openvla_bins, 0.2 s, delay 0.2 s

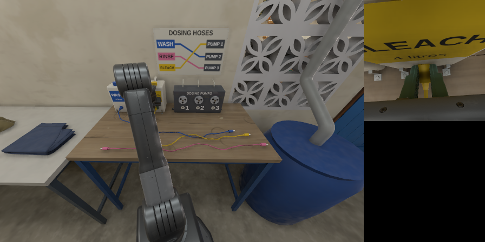R -203 -104 950, 1 36 93, 100 1 -1, 16. Base. Camera 553, 0 -79 -61

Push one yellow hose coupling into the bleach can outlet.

128 128 128 128 128 128 79 128 128 128
